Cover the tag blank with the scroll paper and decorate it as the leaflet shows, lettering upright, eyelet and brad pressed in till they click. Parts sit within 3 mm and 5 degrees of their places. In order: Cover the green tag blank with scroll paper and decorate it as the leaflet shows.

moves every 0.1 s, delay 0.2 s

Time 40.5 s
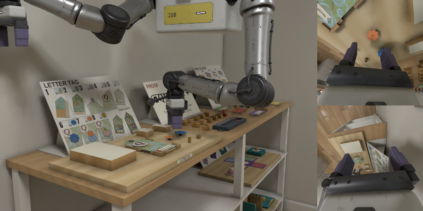C509 R390495502500600500417500556094e463477524 L519574572500600500492500600062e579533518

L508501520500514499500
L504501510
L501500503501502500500
L500500500
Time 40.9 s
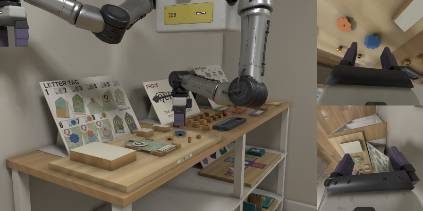C509 R390495502500600500417500556094e463477524 L524574584500600499519500598062e575533521

hold
L500502500
L500509500
L500516500
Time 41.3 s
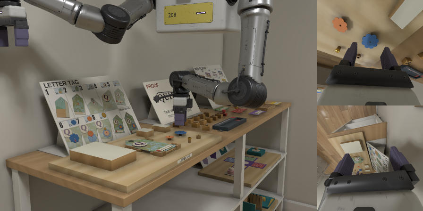C509 R390495502500600500417500556094e463477524 L524574584500600500520500598062e576533521

L500518500
L500516500
L501513500
L501510500
